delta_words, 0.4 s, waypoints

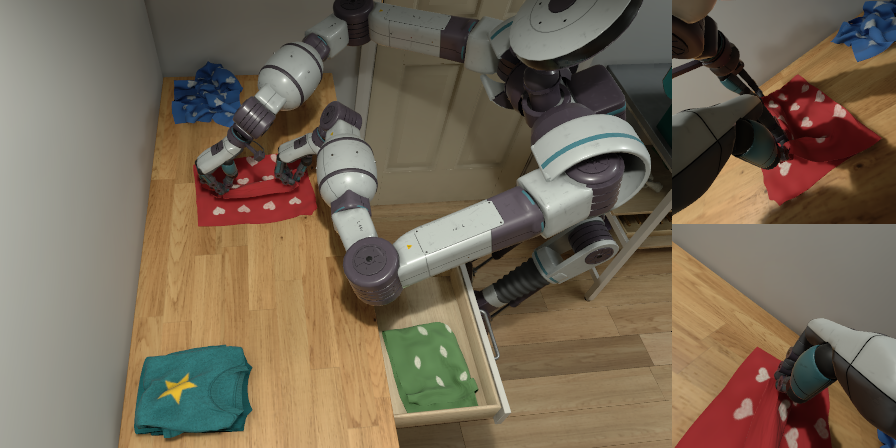R -263 1146 1001, 1 100 0, -98 1 -21, 0, tips 21 43 152, 29 54 152, 7 57 152. L -54 1147 1058, 0 100 0, 99 0 10, 0, tips 20 -55 152, 28 -72 155, 6 -70 152. Base. Camera 2019, 4 79 61, 100 -5 0

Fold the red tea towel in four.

R right 3 down 13 near 20 tipaway 0t505531487i499483491m500492496 L right 3 down 13 near 18 ccw 1t505470485i501524489m501506497 B500500500
